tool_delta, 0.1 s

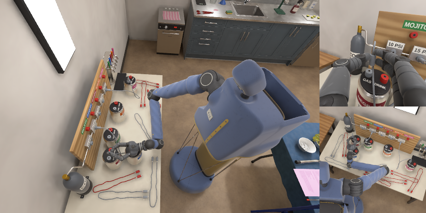R -260 1169 392, -96 -2 -27, -27 -13 96, 9, tips 0 -17 176, 15 13 178, -15 16 178. Base. Camera 1460, 5 82 57, 100 -6 0

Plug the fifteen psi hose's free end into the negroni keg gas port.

R501495508485501503491t500524489i500482492m500480492 B500500500
